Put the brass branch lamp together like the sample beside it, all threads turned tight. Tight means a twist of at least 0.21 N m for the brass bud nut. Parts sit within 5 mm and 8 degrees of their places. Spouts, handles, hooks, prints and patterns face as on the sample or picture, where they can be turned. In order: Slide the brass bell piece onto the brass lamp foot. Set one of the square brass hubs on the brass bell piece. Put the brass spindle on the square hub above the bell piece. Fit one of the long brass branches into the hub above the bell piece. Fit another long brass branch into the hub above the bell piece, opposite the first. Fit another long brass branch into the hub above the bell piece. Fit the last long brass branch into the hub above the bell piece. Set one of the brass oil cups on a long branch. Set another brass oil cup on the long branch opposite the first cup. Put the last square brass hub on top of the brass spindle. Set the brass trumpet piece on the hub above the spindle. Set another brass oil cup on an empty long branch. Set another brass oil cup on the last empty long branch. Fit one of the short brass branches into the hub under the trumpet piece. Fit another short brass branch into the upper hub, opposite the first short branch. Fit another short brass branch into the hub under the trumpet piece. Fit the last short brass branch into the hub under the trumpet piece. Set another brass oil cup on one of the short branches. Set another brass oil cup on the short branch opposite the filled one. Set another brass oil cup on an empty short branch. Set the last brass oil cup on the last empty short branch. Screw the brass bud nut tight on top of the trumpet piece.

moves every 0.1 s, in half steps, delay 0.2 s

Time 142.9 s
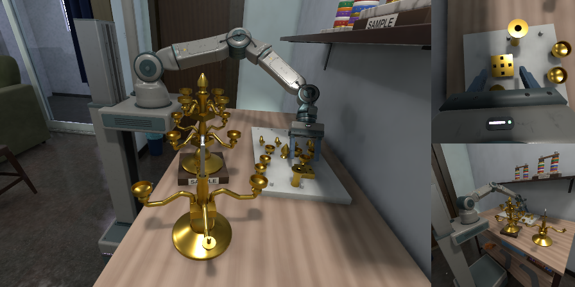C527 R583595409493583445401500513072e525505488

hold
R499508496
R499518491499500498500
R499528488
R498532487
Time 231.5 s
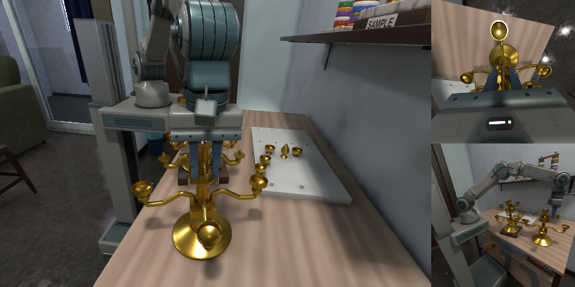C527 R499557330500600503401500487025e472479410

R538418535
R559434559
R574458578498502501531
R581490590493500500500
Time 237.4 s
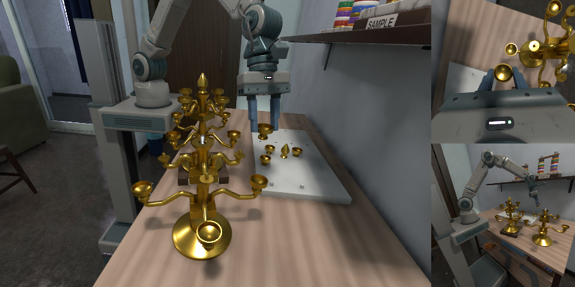C527 R531547361510594468404502474041e480454444

R422484401500498500500
R418496406
R420508416500500500500
R433514432
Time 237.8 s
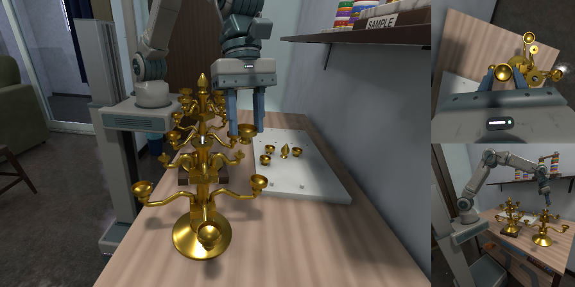C527 R517541339512594469405502470041e473458432

R455514453
R474510472
R489504488
hold
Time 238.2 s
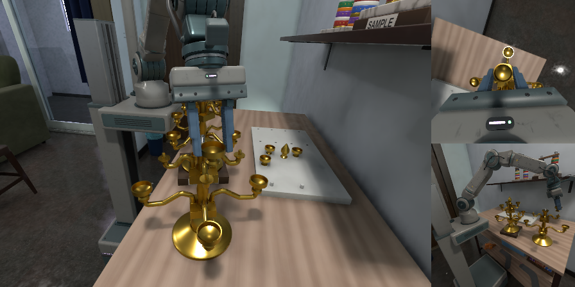C527 R502543324512594469405502470041e467463421

hold
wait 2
R498502501
R498506501
R498508501
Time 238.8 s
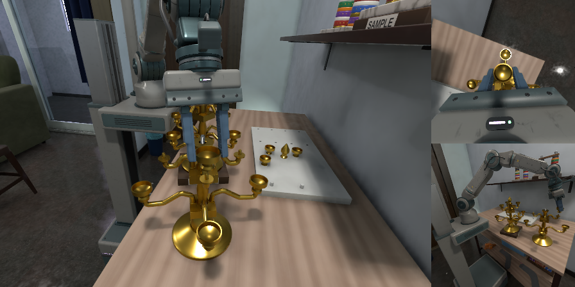C527 R501544322512594469405502470041e467464420

R498510501
R498510501
R500508500
R501508502
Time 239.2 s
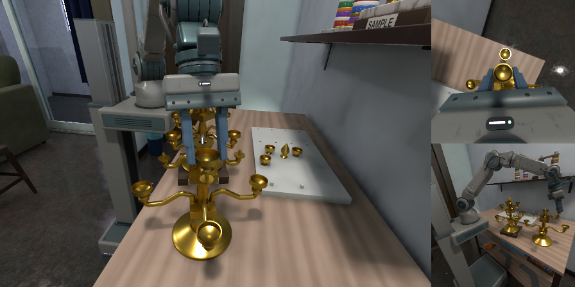C527 R501545322512594469405502470041e467464420

R501510502
R499510503
R498510501
R498510501
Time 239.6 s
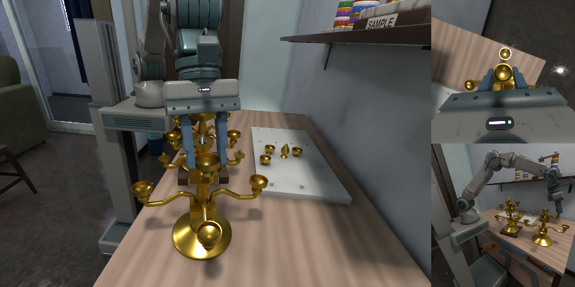C527 R501547322512594469405502470041e467465420

R501510502
R501508502
hold
hold
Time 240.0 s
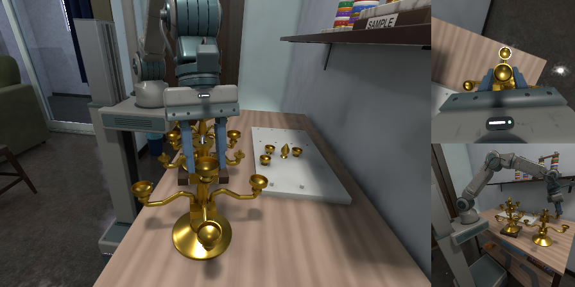C527 R501550323512594469405502470041e467465419

R498502501500500500515
hold
hold
hold
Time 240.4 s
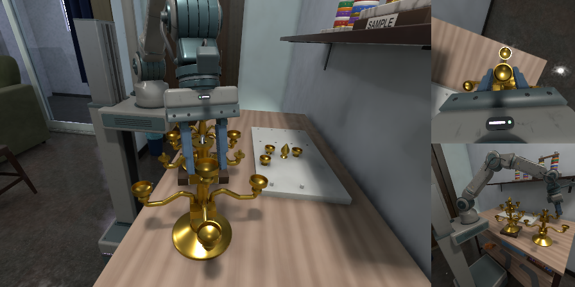C527 R501550323512594469405502470056e467465419

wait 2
R499486503
R500472507
R503454515
R509444525
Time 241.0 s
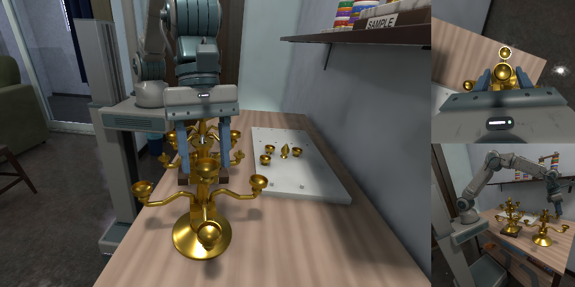C527 R501548323512594469405502470056e467465420

R532444551
R554452577
R570476598
R572502606
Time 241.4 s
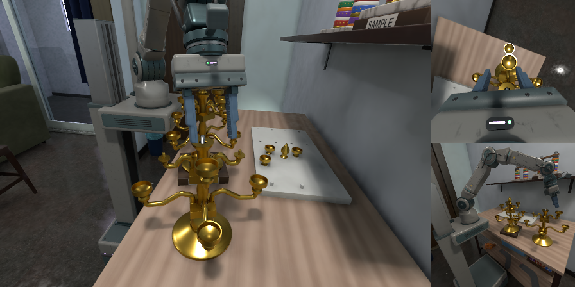C527 R505537331512594468405502470056e467459426

R570524605
R569538603498500501500
R566550600
R562560598
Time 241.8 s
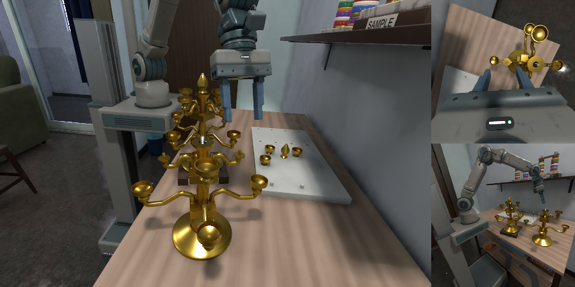C527 R520539353512594468405502470056e471452441

R557568597498500501500
R553574594497500499500
R552578593
R548580591
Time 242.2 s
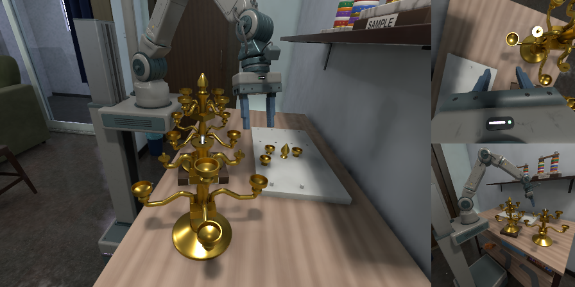C527 R533552374511594467405501470056e478451451

R543584589498500501500
R541586591
R538586590497500499500
R535586589
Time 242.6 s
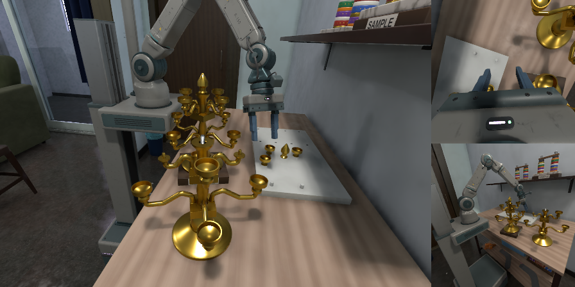C527 R542570394511593466405500470056e489455459

R528576582
R523564571
R514544551
R508526533
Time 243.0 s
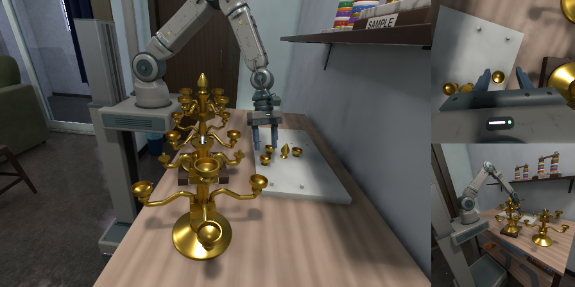C527 R549587412511593465405500470056e502464471

R503510515
R501502504500498500500
hold
R500500500
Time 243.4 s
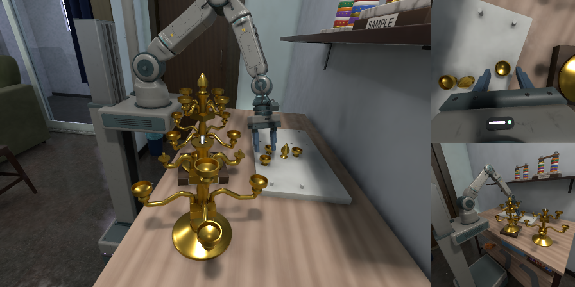C527 R551592418512593465405501470056e506468476

R500502500
R501508497
R502518496
R503528493
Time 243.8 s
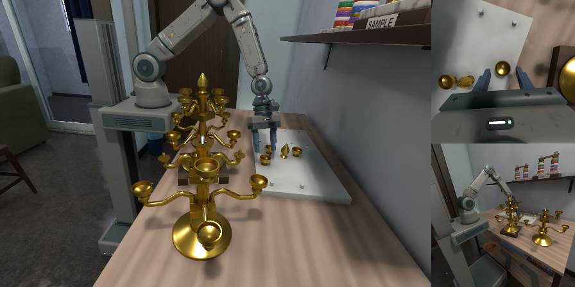C527 R551592418512593465405501470056e506468476

R503534493
R503528493
R501520497
R501512497
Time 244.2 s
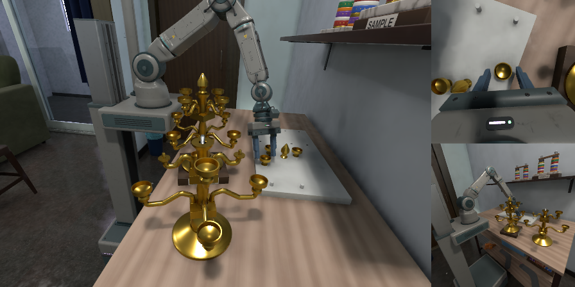C527 R552598417512593465405500470056e509472474

R502506499
R500502500
hold
R500500500500500500460
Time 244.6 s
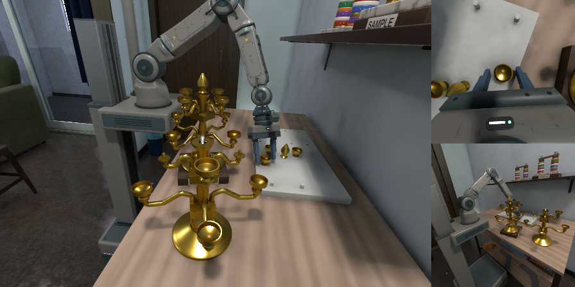C527 R552601417512593465405501470056e511474473

R500500500500500500460
R500500500500500500460
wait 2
R500500500500500500460
R500500500500500500490
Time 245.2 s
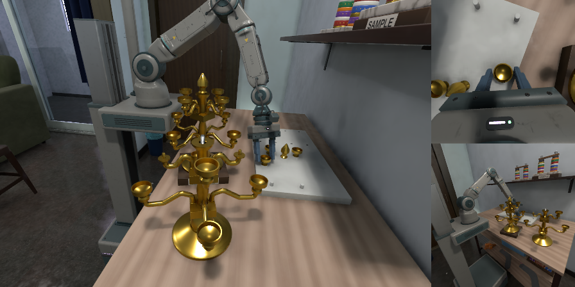C527 R552601417512593465405501470041e511474473

R500500500500500500490
R500500500500500500490
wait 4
R500486500
R499470498
R498442489
R496420479
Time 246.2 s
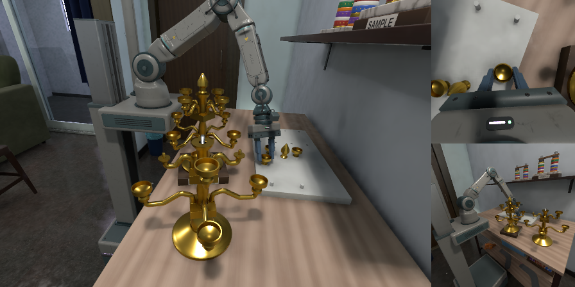C527 R552599417512593465405501469041e510473474

R491402458
R484396436
R475398423497500499500
R466404417
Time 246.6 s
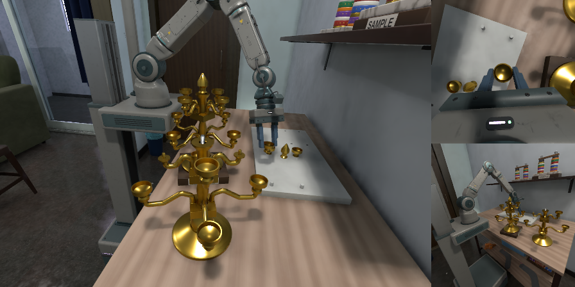C527 R550581410512593465405501469041e502464472

R455414414496500501500
R445422414
R432430416497500499500
R421436418497500499500
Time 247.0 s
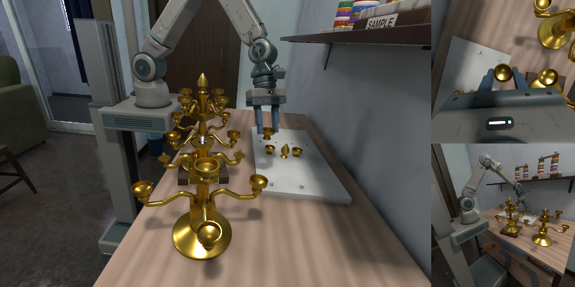C527 R542562392512592463405500469041e489454465

R409446424497502499500
R400456432
R391468440
R388478447
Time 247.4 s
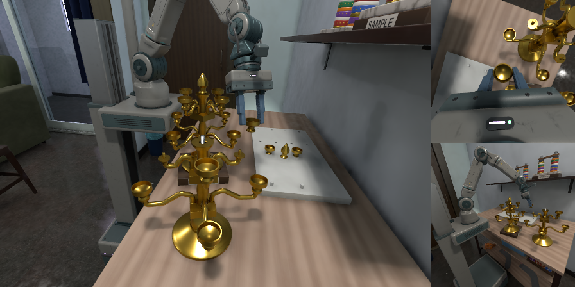C527 R525549375512591461405500470041e476447458

R394486455
R410492466
R437496474
R463498484
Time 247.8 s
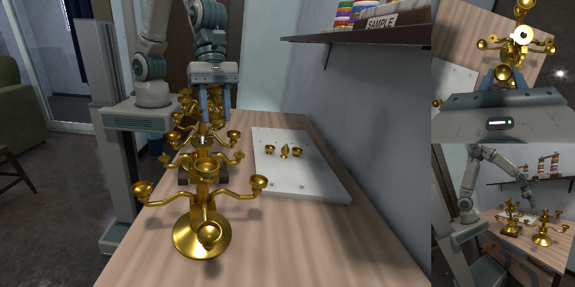C527 R502544364512591461405500470041e463443454

R483500492
hold
hold
hold
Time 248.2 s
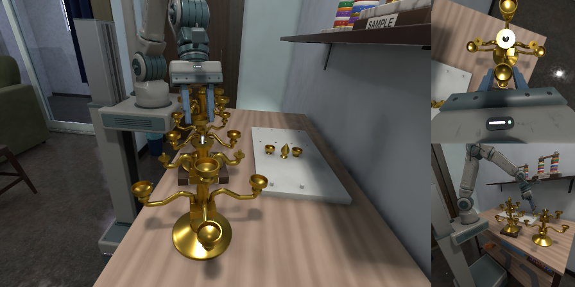C527 R495544361512591461405500470041e459442452

R500502500
R500504500498500501500
R500508500
R503510501
R502510499
R500510500
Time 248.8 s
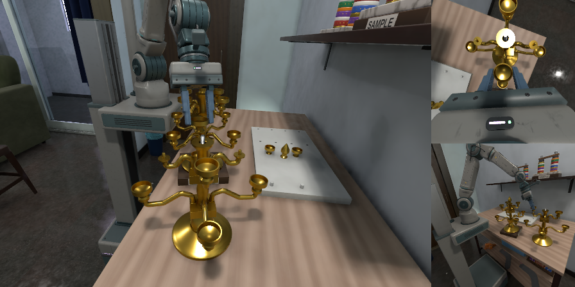C527 R495545361512591460405499470041e460443452

R500508500
R500508500
R500510500
R500510500
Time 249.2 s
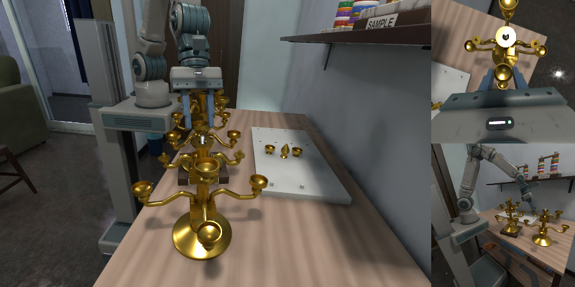C527 R495547361512591460405499470041e461443451

R500510500
R499510498
hold
R499502498
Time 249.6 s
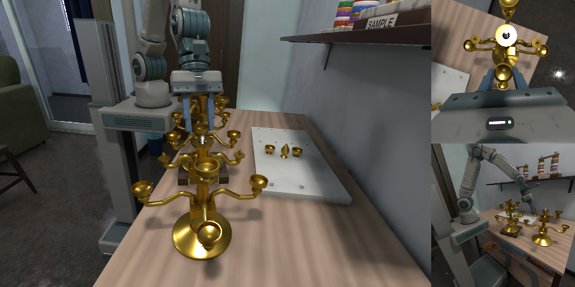C527 R495549361512591460405499470041e461444450

hold
hold
R500502500500500500515
hold
hold
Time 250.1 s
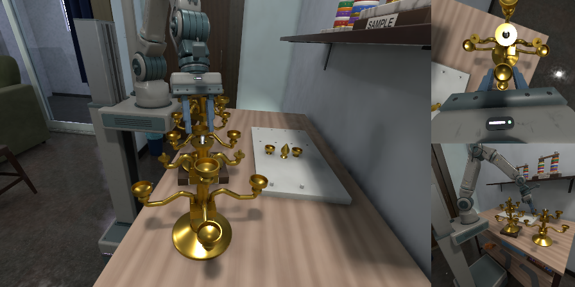C527 R495550361512591460405499470041e461444449

hold
hold
hold
R498488501
R499474506
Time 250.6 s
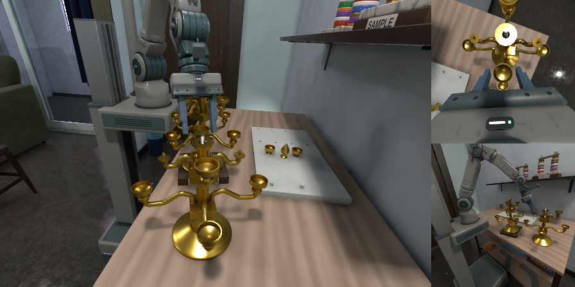C527 R495550361512591460405499470056e462444449

R502458513
R510448522
R533444543500496500500
R556448563500494500500
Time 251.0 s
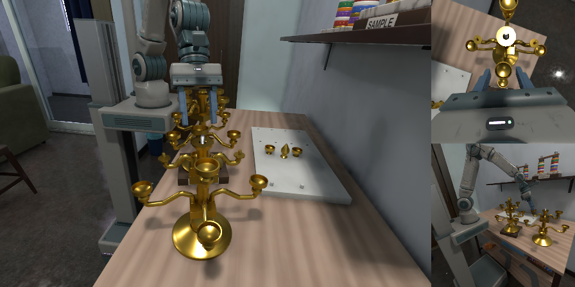C527 R495544363512591460405499470056e460442452

R579468579501490502500
R591490583503484501500
R596512580503480501500
R595528578502478499500
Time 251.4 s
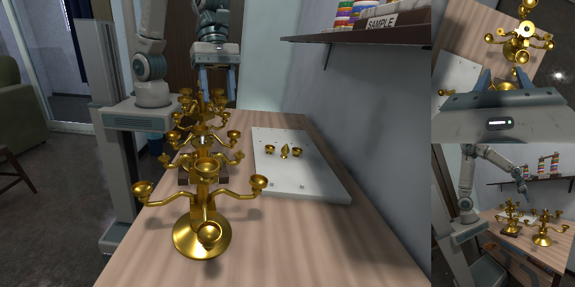C527 R508535377514591461407499464056e457439462

R596540576502476499500
R595548571503476501500
R595556567503478501500
R592562566500478500500
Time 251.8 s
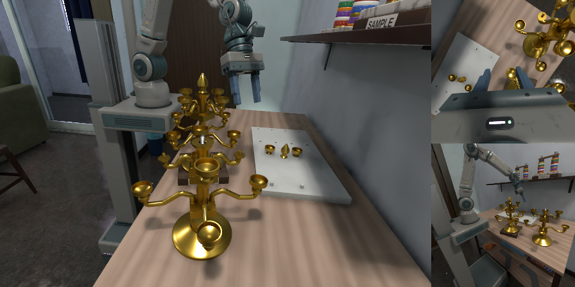C527 R529541394520592465414500449056e462440465

R589566566500476500500
R588568564502476499500
R588572560503478501500
R585574559503478501500
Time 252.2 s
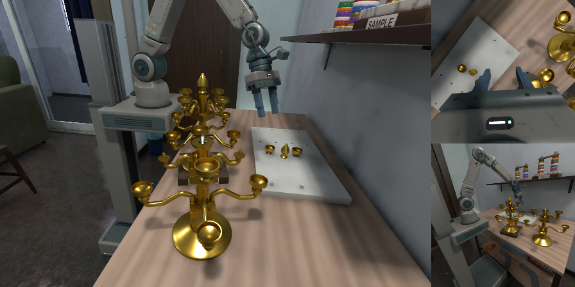C527 R548555408525592470424499436056e475445465

R585576559502476499500
R581578557502476499500
R580580555500478500500
R578578556500480500500
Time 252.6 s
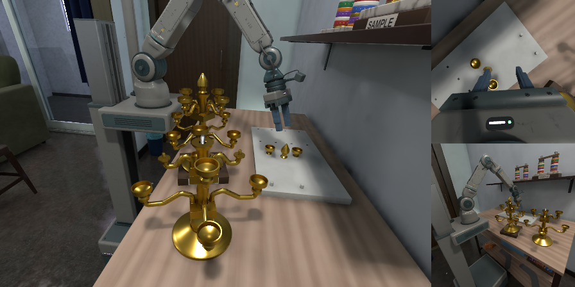C527 R566571421529592476435500424056e490455464

R569570553502486499500
R555558543502492499500
R539540529500496500500
R525524519
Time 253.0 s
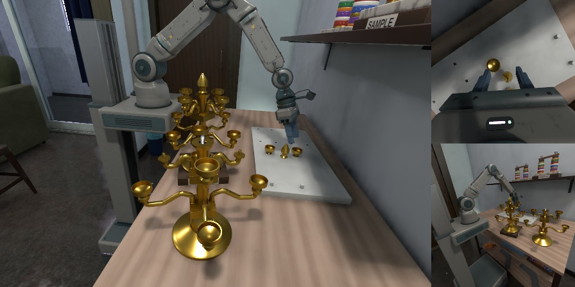C527 R582587432532593480445501416056e505468465

R511510509
hold
hold
hold
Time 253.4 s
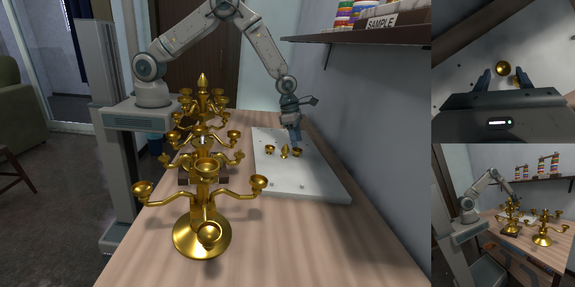C527 R586592436532593480446500416056e510474468

R502508499
R502518496
R505530497
R507534496
R505530497
